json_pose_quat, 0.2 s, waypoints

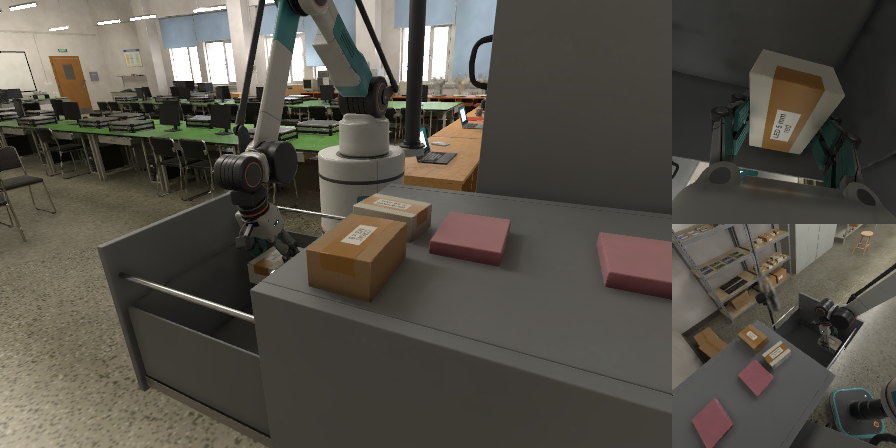R 397 -359 144, -25 26 -93, -71 -70 -1, 79. Camera 1213 -449 569, -89 26 -38, 29 96 -3
{"arm": {"position": [0.397, -0.359, 0.144], "rotation": [0.073, -0.908, 0.378, 0.166], "gripper": 0.079}}

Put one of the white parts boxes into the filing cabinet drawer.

{"arm": {"position": [0.383, -0.363, 0.093], "rotation": [0.073, -0.909, 0.375, 0.167], "gripper": 0.076}}
